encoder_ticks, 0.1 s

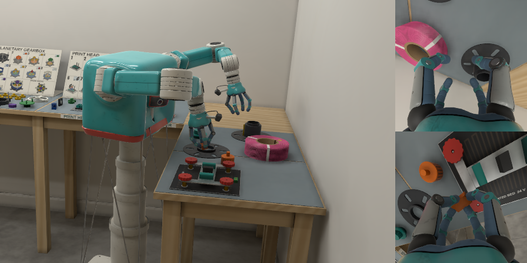R joints 92 48 -84 133 -104 75 78, 343 -98 961, 22 11 -97, -85 -46 -25, 14, tips 0 -13 122, 21 0 122, 0 15 122, -23 0 122. L joints 74 84 -63 135 -98 81 -115, 390 297 1013, 30 2 -95, -95 10 -30, 55, tips 0 34 123, 35 0 124, 0 -35 123, -35 0 123. Torso joints 449. Base. Camera 772 -1641 1471, -27 92 -28, 95 30 6
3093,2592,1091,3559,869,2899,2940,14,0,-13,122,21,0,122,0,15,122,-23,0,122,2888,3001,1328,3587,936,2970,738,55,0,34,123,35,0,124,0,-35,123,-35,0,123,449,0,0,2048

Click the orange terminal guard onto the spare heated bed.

3070,2654,1093,3494,871,2866,2871,0,0,12,104,-14,0,98,0,-20,94,12,0,99,2889,3002,1328,3587,937,2970,737,55,0,34,123,35,0,124,0,-35,123,-34,0,123,448,0,0,2048
